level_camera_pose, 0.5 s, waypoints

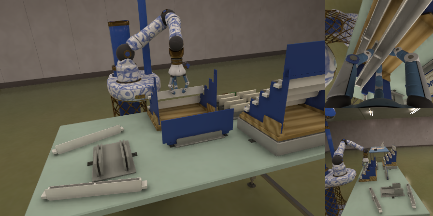R 60 351 1157, -1 100 8, 26 8 -96, 39, tips 0 -22 151, 26 16 148, -26 16 147. Base. Camera 492, -2 36 93, 100 7 0
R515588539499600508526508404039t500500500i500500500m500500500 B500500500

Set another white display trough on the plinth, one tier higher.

R516593538500600508526508404025t500517494i496489498m505488497
